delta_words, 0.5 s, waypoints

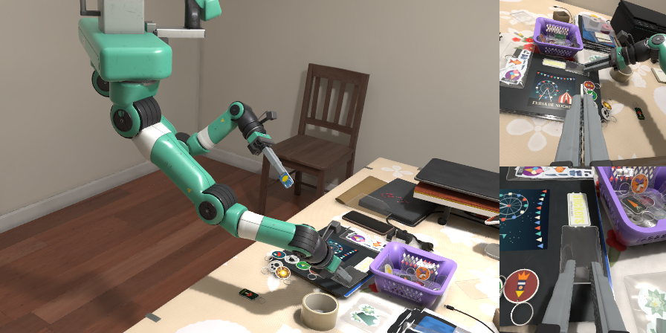R 300 796 1237, 55 68 48, 66 0 -75, 19. L 134 608 1485, 54 50 -67, -57 -36 -73, 2. Base. Camera 831, 2 37 93, 100 -6 0

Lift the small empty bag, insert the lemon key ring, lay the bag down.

R down 6 tipaway 0 L right 0 tipaway 0 close 2 B500500500
